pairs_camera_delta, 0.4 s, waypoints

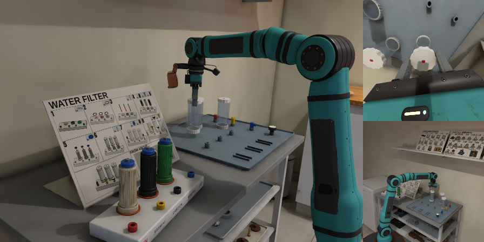R 55 -83 1339, -4 96 28, 0 28 -96, 58. Camera 461, 4 -96 -28

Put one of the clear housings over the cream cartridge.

position x=+1 y=-121 z=-46 rotation rx=+0.0 ry=-0.5 rz=-0.1 grip=-6
